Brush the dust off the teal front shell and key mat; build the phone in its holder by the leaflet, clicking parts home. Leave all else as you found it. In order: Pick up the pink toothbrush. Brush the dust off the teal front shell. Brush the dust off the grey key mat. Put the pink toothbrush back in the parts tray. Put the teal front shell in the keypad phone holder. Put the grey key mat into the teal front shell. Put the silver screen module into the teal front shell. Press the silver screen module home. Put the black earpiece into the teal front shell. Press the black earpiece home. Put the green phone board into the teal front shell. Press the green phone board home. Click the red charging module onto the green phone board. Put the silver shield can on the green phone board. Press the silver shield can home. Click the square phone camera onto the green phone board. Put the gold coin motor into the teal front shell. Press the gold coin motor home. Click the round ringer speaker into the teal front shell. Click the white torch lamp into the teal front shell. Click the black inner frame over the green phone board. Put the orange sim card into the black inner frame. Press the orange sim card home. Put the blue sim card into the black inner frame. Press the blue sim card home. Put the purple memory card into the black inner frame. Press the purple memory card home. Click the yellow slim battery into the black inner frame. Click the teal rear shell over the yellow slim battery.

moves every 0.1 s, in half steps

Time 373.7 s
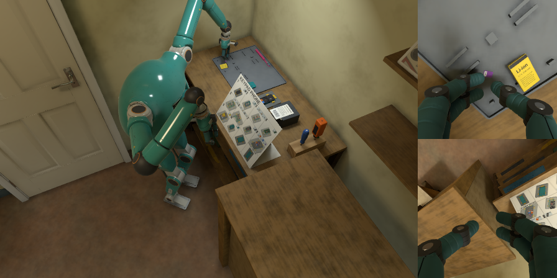C554 R493760435524597492513505599022t500480645i512519646m488519647e432744398 L514851669500600500468500405008t500513646i512488647m488488646e474733649

L500528500
L500526500
L500520500
L500514500
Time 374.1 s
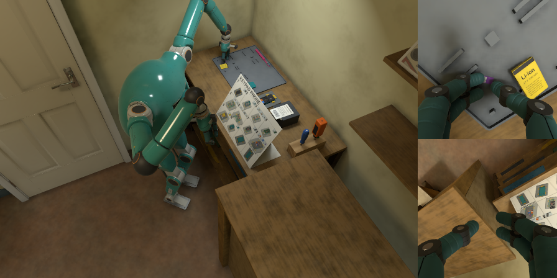C554 R493760435524597492513505599022t500480645i512519646m488519647e432744398 L514857669500600500468500405008t500513646i512488647m488488646e476737651

hold
Li500500499
hold
hold
L499502502498498503500
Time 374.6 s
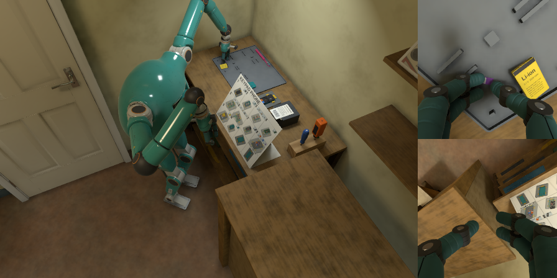C554 R493760434524597492513505599022t500480645i512519646m488519647e432744398 L514857669500600500468500405007t500513645i512488646m488488646e476737651

Lt500501500
L499502502498500503500
L499504502
hold
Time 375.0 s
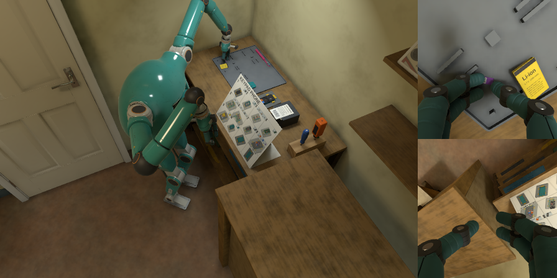C554 R493760435524597492513505599022t500480645i512519646m488519647e432744398 L514857669498600498469498405008t500513645i512488646m488488646e477738651

L498504499i500499501
Lt500497500i500503501m500503500
Lt500496500m500504500
Lt500495500i500504500m500504500
Lt500495500i500505500m500504500
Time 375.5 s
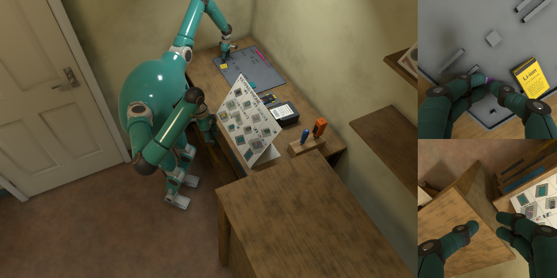C554 R493760435524597492513505599022t500480645i512519646m488519647e432744398 L515857669499600499469499405002t500510645i512490647m488491646e477738651

Lt500496500i500505500m500504500
Lt500497500i500505500m500504500
L498506496i500502499m500501499
Lt500497499i500504498m500502499
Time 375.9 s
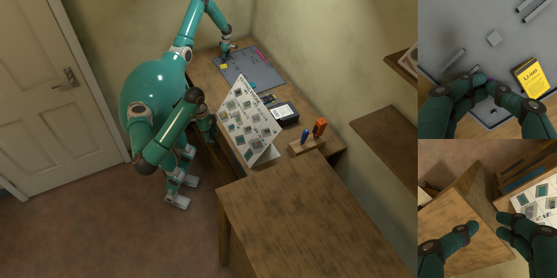C554 R493760435524597492513505599022t500480645i512519646m488519647e432744398 L515857670499600499469499405000t500506645i512491647m488494646e477738651

L498506496
L498500496
L498496496
L501488498
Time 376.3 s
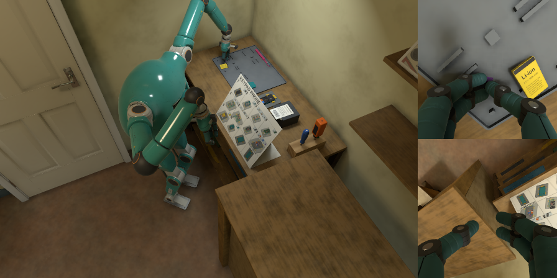C554 R493760435524597492513505599022t500480645i512519646m488519647e432744398 L514857669498600499469498405000t500506645i512491647m488495646e477738651

L502480501
L500478500
L499480497
L501484498
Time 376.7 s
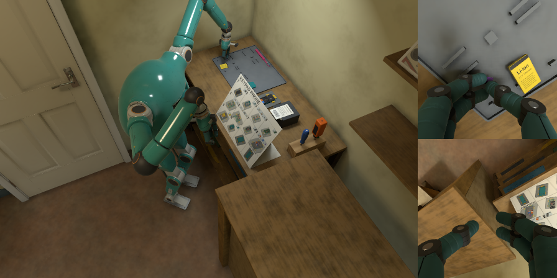C554 R493760435524597492513505599022t500480645i512519646m488519647e432744398 L514852669498600499469498405000t500506645i512491647m488495646e475735650

L502490501
hold
hold
hold
L502486497
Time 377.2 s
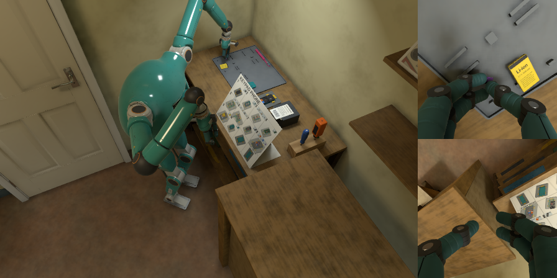C554 R493760435524597492513505599022t500480645i512519646m488519647e432744398 L515851669498600499469498405000t500506645i512491647m488495646e475734649

L506472490
L515468474
L525472459
L531480451
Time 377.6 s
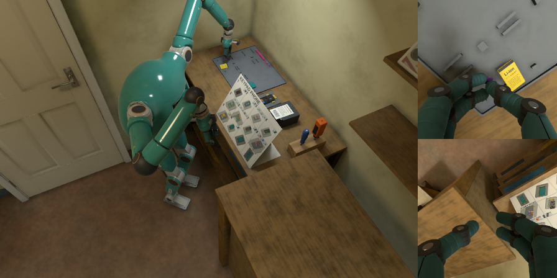C554 R493760435524597492513505599022t500480645i512519646m488519647e432744398 L518845664498600499468498405000t500506645i512491647m488495646e473730647

L534490446
L534496446
L534500446
L536502444
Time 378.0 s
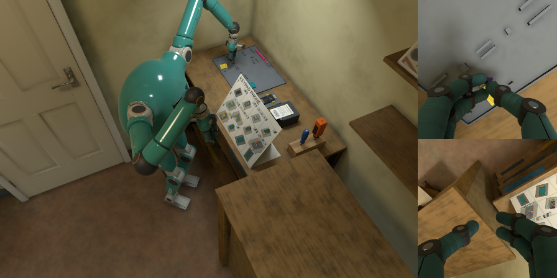C554 R493760435524597492513505599022t500480645i512519646m488519647e432744398 L525843652498600499468498405000t500506645i512491647m488495646e476730646

L534500443
L534500443
L534502446
L534502446
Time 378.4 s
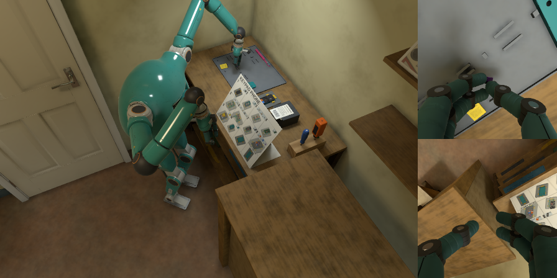C554 R493760435524597492513505599022t500480645i512519646m488519647e432744398 L532844640498600499468498405000t500506645i512491647m488495646e480734647

L534500446
L536500444498496499500
L536502444500488500500
L534502443501462498500
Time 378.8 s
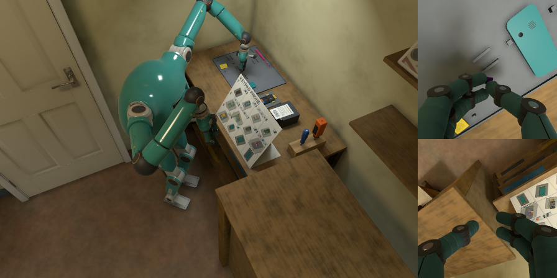C554 R493760435524597492513505599022t500480645i512519646m488519647e432744398 L540843628498600499472498404000t500506645i512491647m488495646e484743650

L534502443503436499500
L534502443503424499500
L536502444503420499500
L536500444501420498500
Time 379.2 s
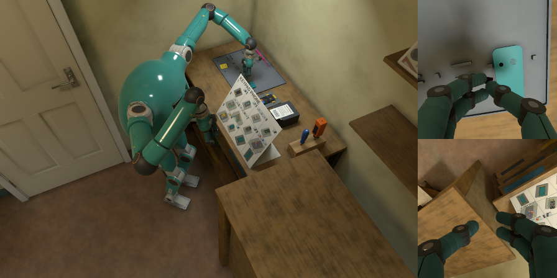C554 R493760435524597492513505599022t500480645i512519646m488519647e432744398 L547844615499600500525500403000t500506645i512491647m488495646e489759653

L534500443501420498500
L534500443503420499500
L534502443502420501500
L534502443500420500500
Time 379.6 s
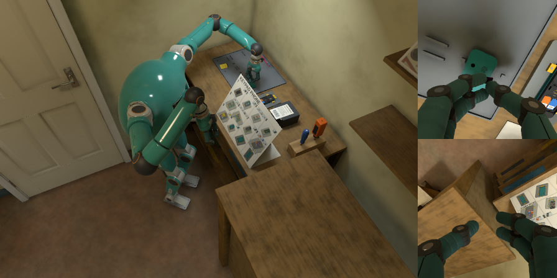C554 R493760435524597492513505599022t500480645i512519646m488519647e432744398 L555843603499600499576500435000t500506645i512491647m488495646e498774650

L533502445501420498500
L533500445503420499500
L533500445503420499500
L536502444501420498500
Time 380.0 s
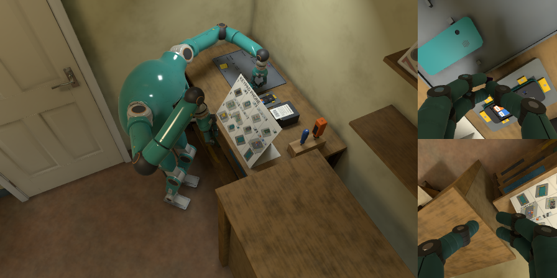C554 R493760435524597492513505599022t500480645i512519646m488519647e432744398 L562843591499600500599501489000t500506645i512491647m488495646e507784642

L536504444501422498500
L533506445501422498500
L532508447501424498500
L527514455501448498500
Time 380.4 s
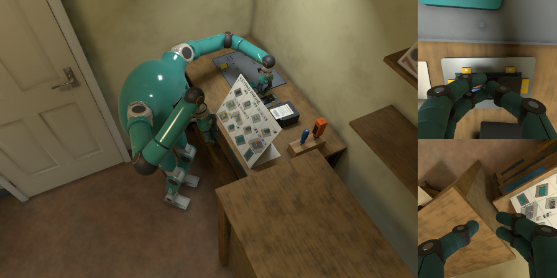C554 R493760435524597492513505599022t500480645i512519646m488519647e432744398 L570845579500600500589500546000t500506645i512491647m488495646e515790631

L520520466500474500500
L512522479498490499500
L505518491
L501510498
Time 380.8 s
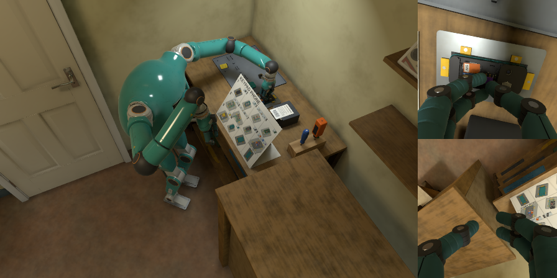C554 R493760435524597492513505599022t500480645i512519646m488519647e432744398 L573849574500600499582500557000t500506645i512491647m488495646e518794626

hold
L500500500
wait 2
L500502500
L502504501
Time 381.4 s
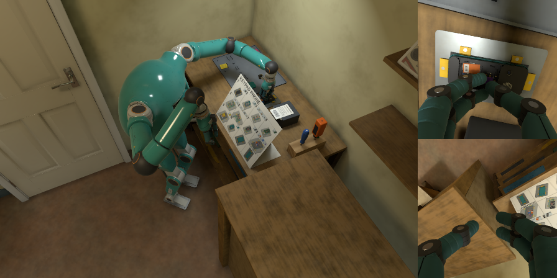C554 R493760435524597492513505599022t500480645i512519646m488519647e432744398 L573849574501600499582500557000t500506645i512491647m488495646e518794626

L502508501
L500510500
L500508500
L500504500
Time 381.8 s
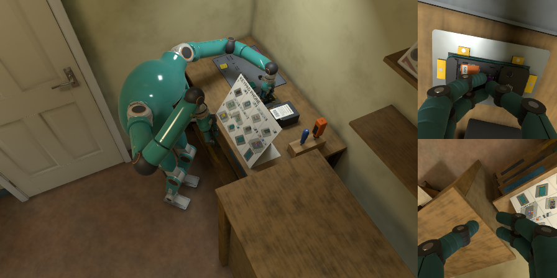C554 R493760435524597492513505599022t500480645i512519646m488519647e432744398 L573851574501600499582500557000t500506645i512491647m488495646e518795626

L500504500
L498504499
hold
hold
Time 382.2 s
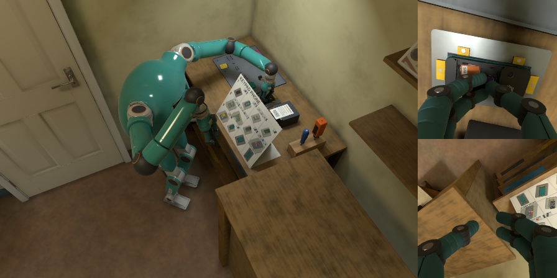C554 R493760435524597492513505599022t500480645i512519646m488519647e432744398 L573852574501600499582500557000t500506645i512491647m488495646e518795625

Lt500500499i500503499m500499500
Lt500504500i500499500m500496501
Lt500507500i500497500m500493501
hold
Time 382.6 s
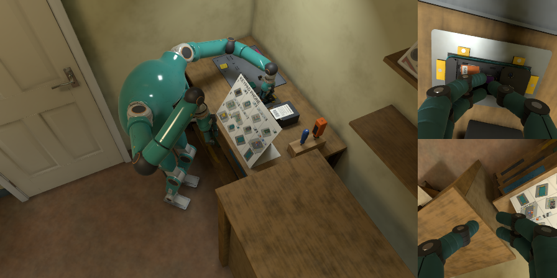C554 R493760435524597492513505599022t500480645i512519646m488519647e432744398 L573852574501600499582500557003t500511645i512490647m488491647e518795625

hold
hold
hold
hold
L502490501
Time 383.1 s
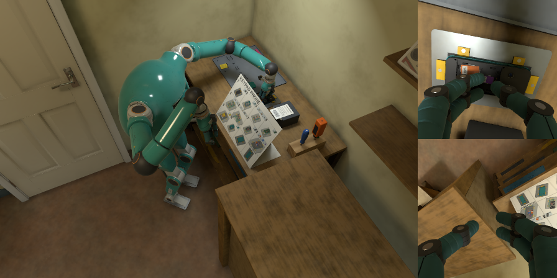C554 R493760435524597492513505599022t500480645i512519646m488519647e432744398 L573852574500600499582500557008t500513645i512488647m488488647e518795625

L504482498
L512480484
L518486474
L515492474
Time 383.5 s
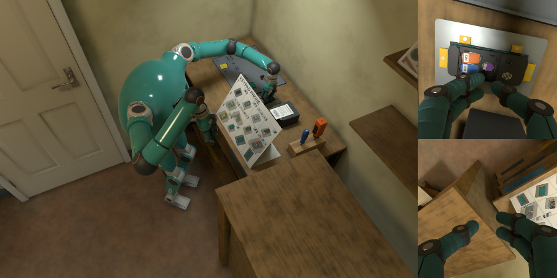C554 R493760435524597492513505599022t500480645i512519646m488519647e432744398 L575848570500600499582500557008t500513645i512488647m488488647e520794622

L510496483
L507498492
L503498499
hold
hold
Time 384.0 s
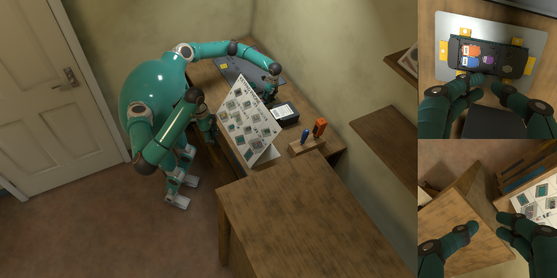C554 R493760435524597492513505599022t500480645i512519646m488519647e432744398 L576847569500600499582500557008t500513645i512488647m488488647e521794620

L495500504497500505500
L488500509493500512500
L482502515490500517500
L478502517488500521500
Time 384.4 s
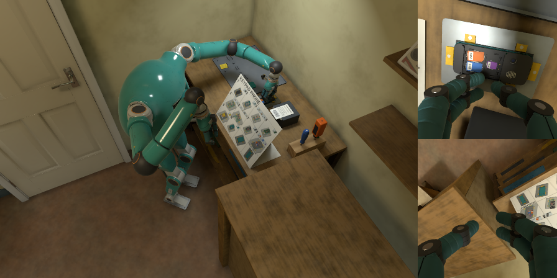C554 R493760435524597492513505599022t500480645i512519646m488519647e432744398 L574848571493600494582509556008t500513645i512488647m488488647e520794621

L478506517488500521500
L482512515490500517500
L488514509494500510500
L493512503
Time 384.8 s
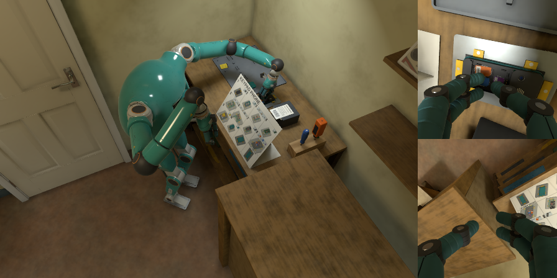C554 R493760435524597492513505599022t500480645i512519646m488519647e432744398 L570849573481597487580523555008t500513645i512488647m488488647e519795623

L497512501
L500510500
L503506499
L501504498
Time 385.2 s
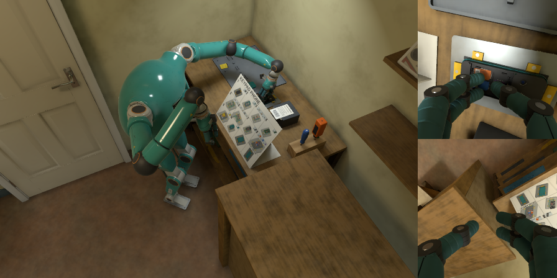C554 R493760435524597492513505599022t500480645i512519646m488519647e432744398 L570851574480597487580523555008t500513645i512488647m488488647e519796623

L500504500
L500506500
hold
L500504500
